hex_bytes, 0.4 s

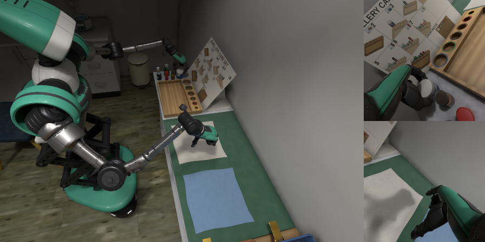R 142 730 499, 1 100 -1, 95 0 33, 72, tips 15 -12 123, 15 105 124, 6 44 75, -10 40 66, -22 39 60. L 26 812 1159, 0 100 -1, -97 0 23, 43, tips 15 -17 124, 24 -75 125, 6 -75 125, -10 -40 64, -21 -39 57. Base. Camera 863, 4 76 65, 100 -5 0

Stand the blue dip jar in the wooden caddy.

80080080080080080040C8008008008008008008008008008008008008008008008657A961980D7EE7ABB5B8008008007FF8197FE8008257FF8018017CC8067F37E2800800800
